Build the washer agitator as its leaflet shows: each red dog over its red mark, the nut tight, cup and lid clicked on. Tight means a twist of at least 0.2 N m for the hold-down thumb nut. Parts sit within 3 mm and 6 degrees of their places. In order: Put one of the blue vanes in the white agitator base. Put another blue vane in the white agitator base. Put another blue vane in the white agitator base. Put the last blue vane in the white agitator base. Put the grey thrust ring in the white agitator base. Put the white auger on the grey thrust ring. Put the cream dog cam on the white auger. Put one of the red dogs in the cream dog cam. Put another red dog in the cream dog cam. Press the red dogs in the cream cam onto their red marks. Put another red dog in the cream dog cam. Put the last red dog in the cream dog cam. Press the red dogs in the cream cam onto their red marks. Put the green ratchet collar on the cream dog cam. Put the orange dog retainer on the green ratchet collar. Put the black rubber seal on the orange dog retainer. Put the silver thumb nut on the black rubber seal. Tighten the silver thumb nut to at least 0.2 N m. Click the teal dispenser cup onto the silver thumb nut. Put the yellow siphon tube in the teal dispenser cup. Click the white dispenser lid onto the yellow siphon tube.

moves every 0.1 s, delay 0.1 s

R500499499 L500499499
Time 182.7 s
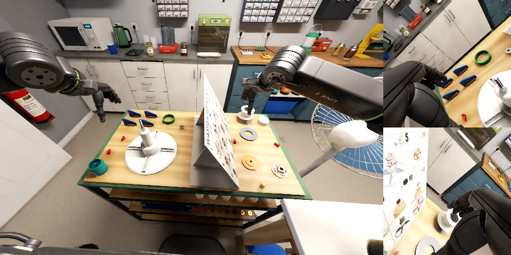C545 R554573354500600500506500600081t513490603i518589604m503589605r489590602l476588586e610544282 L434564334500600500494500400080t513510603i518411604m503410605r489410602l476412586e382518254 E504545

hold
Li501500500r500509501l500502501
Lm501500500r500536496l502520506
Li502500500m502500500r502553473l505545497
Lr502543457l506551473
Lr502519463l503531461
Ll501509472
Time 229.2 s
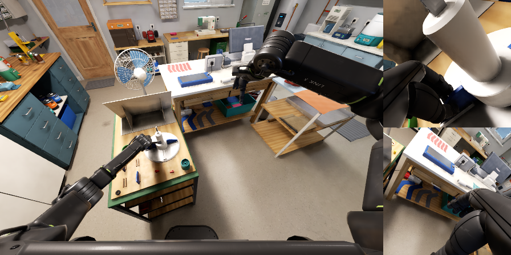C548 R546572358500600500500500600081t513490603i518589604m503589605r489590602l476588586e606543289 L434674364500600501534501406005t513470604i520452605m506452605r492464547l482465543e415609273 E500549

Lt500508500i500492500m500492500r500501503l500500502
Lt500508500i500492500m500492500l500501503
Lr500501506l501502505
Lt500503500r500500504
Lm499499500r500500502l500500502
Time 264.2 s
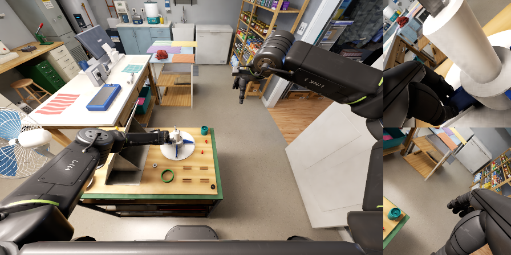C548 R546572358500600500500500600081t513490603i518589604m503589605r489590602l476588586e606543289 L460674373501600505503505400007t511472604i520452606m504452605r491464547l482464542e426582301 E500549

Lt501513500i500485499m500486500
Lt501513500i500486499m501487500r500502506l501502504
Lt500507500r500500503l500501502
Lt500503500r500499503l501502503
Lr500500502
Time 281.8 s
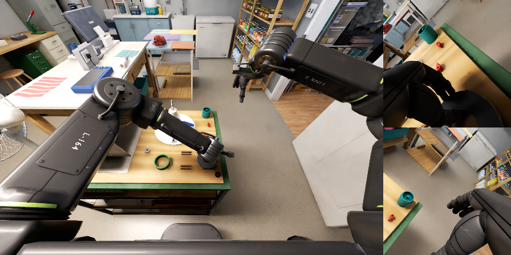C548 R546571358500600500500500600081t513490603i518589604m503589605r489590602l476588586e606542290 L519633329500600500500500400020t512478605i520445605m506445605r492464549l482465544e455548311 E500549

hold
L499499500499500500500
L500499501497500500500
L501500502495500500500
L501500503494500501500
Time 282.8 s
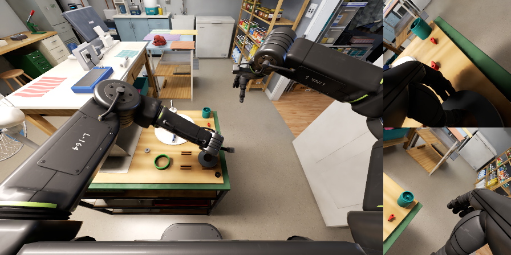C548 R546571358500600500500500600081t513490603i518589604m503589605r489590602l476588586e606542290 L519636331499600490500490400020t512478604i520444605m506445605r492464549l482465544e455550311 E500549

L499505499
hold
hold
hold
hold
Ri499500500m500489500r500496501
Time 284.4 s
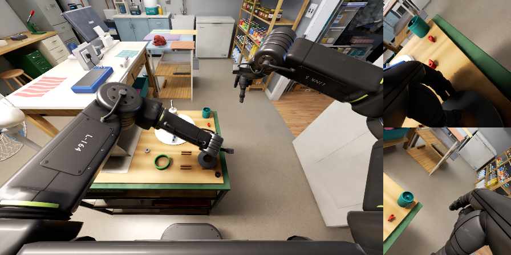C548 R546571358500600500500500600061t513489603i513589604m506537562r491534556l482532551e606542290 L519637331499600490500490400021t512479605i520444605m506445605r492464549l482465544e455551311 E500549

Lt500501499i500498500m500498500
Lt500502499i500497500m500497500
Lt500502500i500497500m500496501
Lt500504501i500495500m500494501r500500502l500500501
Lt500503500r500502503l500502502
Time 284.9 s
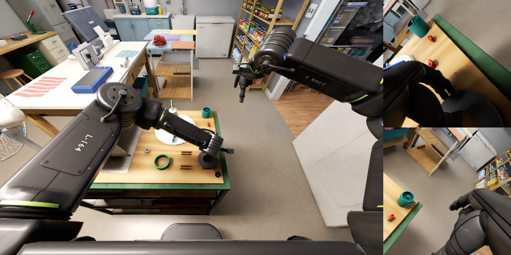C548 R546571358500600500500500600061t513489603i513589604m506537562r491533555l482532550e606542290 L519637331499600490500490400029t512482604i520440605m506441605r492464549l482465545e455551311 E500549

Li500498500r500501502l500501502
Lr500500502
Lr500500502l500500501
Ll500500501
L499498499r500500502l500500501
L499496499l501500501
L499492499r500500502l501500501
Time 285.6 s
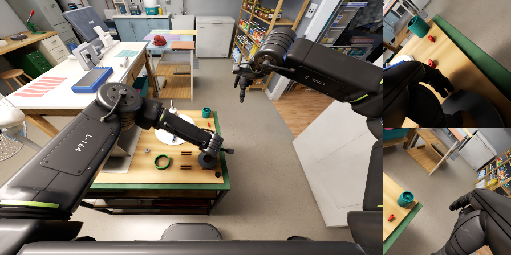C548 R546571358500600500500500600061t513489603i513589604m506537562r491533555l482532550e606542290 L519637331499600490500490400033t512484604i520438605m506438606r492465554l482467548e455551311 E500549

L499486499l500500501
L499484499r500501501l500500501
L499487499l500500501e499491500
L499493499e501493499
Re499497500 Ll500500501
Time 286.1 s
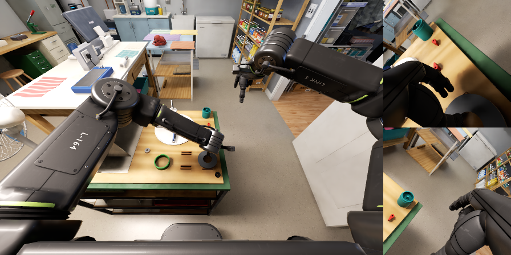C548 R546571358500600500500500600061t513489603i513589604m506537562r491533555l482532550e606542290 L519632331499600490500490400033t512484604i520438605m506438606r492466555l482467549e454547311 E500549

hold
hold
hold
hold
hold
Lt500502501i499497501m499502499
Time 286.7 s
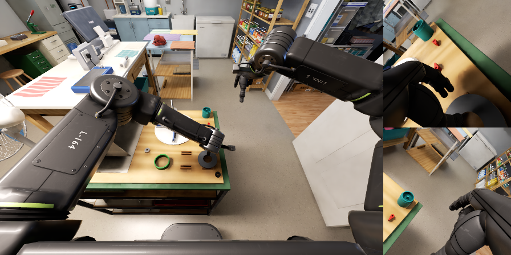C548 R546570358500600500500500600061t513489603i513589604m506537562r491533555l482532550e606541289 L519632331499600490500490400033t512484604i520438605m506438605r492466555l482467550e455546311 E500549

Lt500509502i498489502m499513491
Lt500518501i496480500m499523476
Lt501522499i496479498m500521468
Lt501518498i495485497m501510471
Lm501501483
Lm500501492
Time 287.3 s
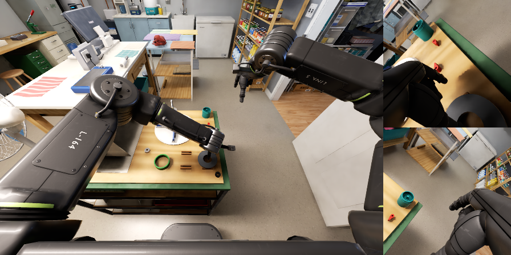C548 R546570358500600500500500600061t513489603i513589604m506537562r491533555l482532550e606541289 L519632331499600490500490400058t513508604i514412604m505463569r492466555l482467550e455546311 E500549

Lm500501496
hold
hold
hold
hold
L488493499501500493500t500498501i500501500
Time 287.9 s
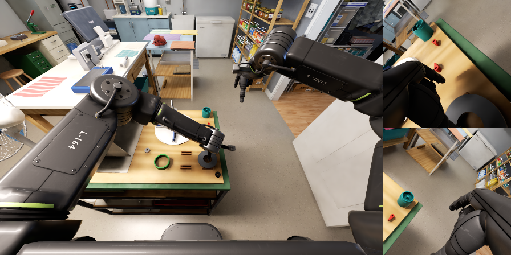C548 R546570358500600500500500600061t513489603i513589604m506537562r491533555l482532550e606541289 L519632331499600490500490400060t513511603i513412604m505464563r492466555l482467550e455546311 E500549

L477487498502500487500t500499501i499500500e453504501
L469483497504499481500e434508498
L467482496504499480500i500497499e432510495
L475487497503499485500
hold
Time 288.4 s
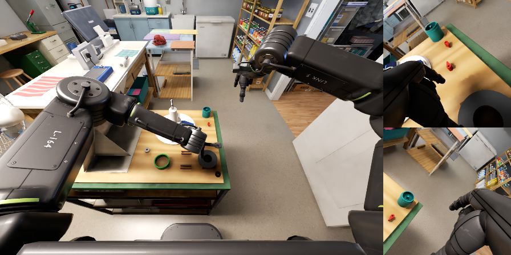C548 R546570358500600500500500600061t513489603i513589604m506537562r491533555l482532550e606541289 L511626330520598494499495400059t513509604i513412604m505464563r492466555l482467550e434548310 E500549

L495498498
hold
hold
L499499499
R498497498 L498498499
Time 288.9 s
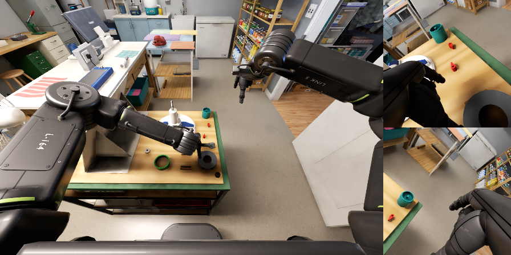C548 R546571358500600500500500600061t513489603i513589604m506537562r491533555l482532550e606541289 L509626330522597495499495400059t513509604i513412604m505464563r492466555l482467550e431550309 E500549

R499495498 L499495499
R499493498e499498502 L499493499e500493499
hold
R499496499
hold
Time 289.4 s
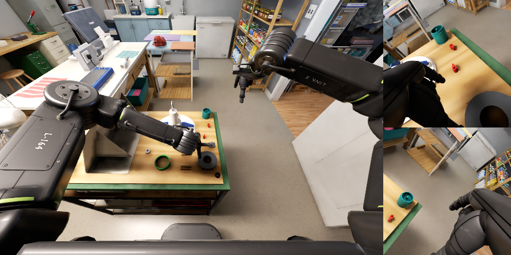C548 R546571358500600500500500600061t513489603i513589604m506537562r491533555l482532550e606542289 L509626330522597495499495400059t513509604i513412604m505464563r492466555l482467550e431549309 E500549

R499499499
hold
hold
B499497503
B495487515
B490473532
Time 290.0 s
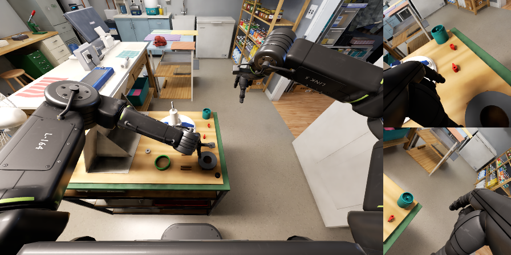C549 R546571357500600500500500600061t513489603i513589604m506537562r491533555l482532550e607542289 L510626330523597495499495400059t513509604i513412604m505464563r492466555l482467550e432549309 E500549

B486461547
B483453555
B483451556
B485455551
B488465541
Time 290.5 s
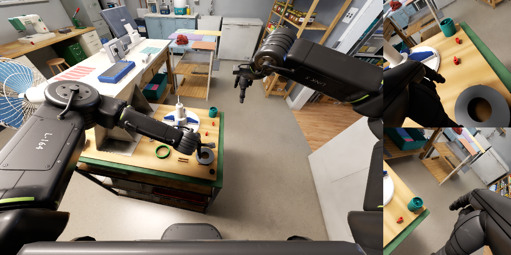C548 R546571358500600500500500600061t513489603i513589604m506537562r491533555l482532550e605542291 L509626331522597495499495400059t513509604i513412604m505464563r492466555l482467550e430549310 E500549

B492479526
hold
hold
hold
hold
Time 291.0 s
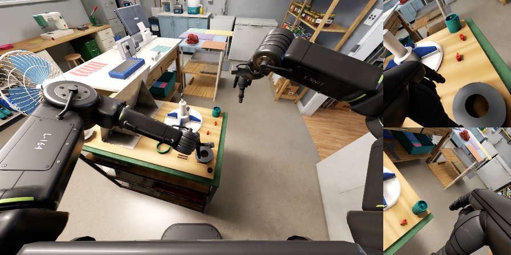C549 R546571358500600500500500600061t513489603i513589604m506537562r491533555l482532550e607542289 L509626330523597495499495400059t513509604i513412604m505464563r492466555l482467550e431549309 E500549

hold
hold
hold
hold
R492516491500500504500t500501500i500499500e505505496 L495501499501500494500
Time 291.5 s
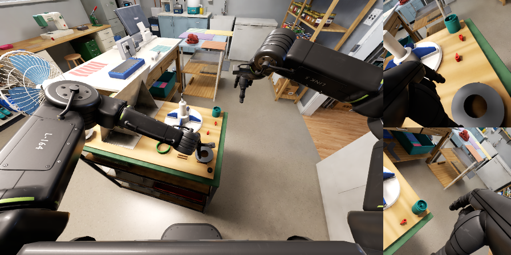C548 R546571358500600500500500600061t513489603i513589604m506537562r491533555l482532550e606542289 L509626330522597495499495400059t513509604i513412604m505464563r492466555l482467550e431549309 E500549

R487534482500500508500e510513492 L492502498503499488500
R483547475500500511500 L490503497503499483500
R481552472500500513500 L490505496503499482500
R480553471500500513500 L491510497503499485500
R479554471500500514500 L494515498502499489500
